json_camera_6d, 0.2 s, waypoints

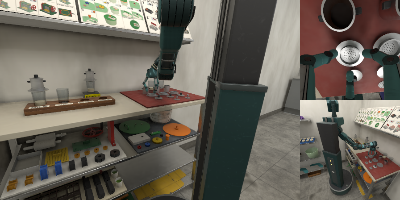R 17 -74 1068, -3 97 26, 99 7 -13, 63, tips 0 -39 152, 34 20 153, -34 20 153. Base. Camera 266, 3 -96 -26
{"arm": {"position": [0.017, -0.074, 1.068], "rotation": [0.143, -0.252, 0.957, 0.989, 0.071, -0.129], "gripper": 0.063, "thumb": [0.000, -0.039, 0.152], "index": [0.034, 0.020, 0.153], "middle": [-0.034, 0.020, 0.153]}, "base": [0.000, 0.000, 0.000]}

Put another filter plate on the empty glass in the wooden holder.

{"arm": {"position": [0.016, -0.058, 1.072], "rotation": [0.143, -0.253, 0.957, 0.989, 0.071, -0.129], "gripper": 0.061, "thumb": [0.000, -0.038, 0.152], "index": [0.033, 0.019, 0.153], "middle": [-0.033, 0.019, 0.152]}, "base": [0.000, 0.000, 0.000]}
